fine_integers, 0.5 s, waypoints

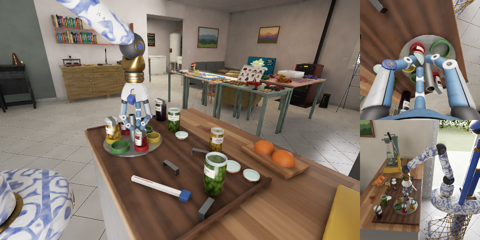R 457 109 112, 0 0 -100, -51 86 0, 23, tips 0 -18 147, 17 10 147, -17 10 147. Base. Camera 244 -432 366, 54 75 -38, 81 -58 3
45689,10929,11221,8297,-30252,32,2251,0,-1786,14706,1733,977,14741,-1746,976,14731,0,0,0

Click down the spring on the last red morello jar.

46483,10915,11058,8298,-30262,34,766,0,-1301,14449,989,592,14392,-1055,610,14393,12,11,-2
